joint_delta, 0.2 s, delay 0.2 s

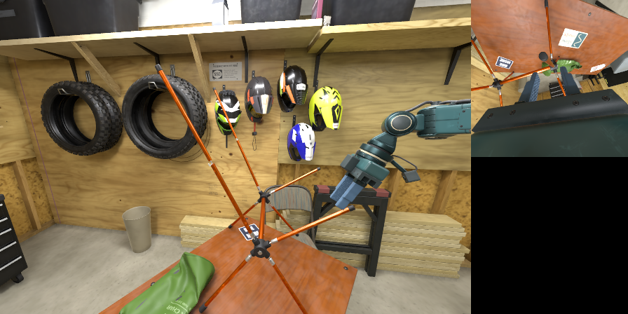R joints 39 -13 117 -61 58 -20, 279 -28 415, 31 34 -89, -63 77 7, 42. Camera 95 444 643, 78 -58 -25, -59 -80 0

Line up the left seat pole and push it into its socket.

R484496587618451378460
